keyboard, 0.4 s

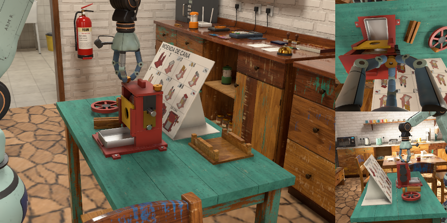R -131 327 1252, 0 100 0, 14 0 99, 23, tips 0 -19 146, 17 10 146, -16 12 147. Base. Camera 540, 1 34 94, 100 -2 0

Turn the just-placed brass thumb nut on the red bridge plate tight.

> e50 x15
